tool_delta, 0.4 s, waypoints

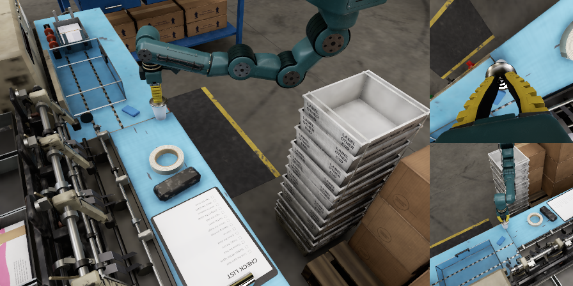R -212 733 920, 0 100 0, 14 0 -99, 12. Camera 827, 0 73 69, 100 0 0

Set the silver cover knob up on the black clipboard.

R500500470500500500493
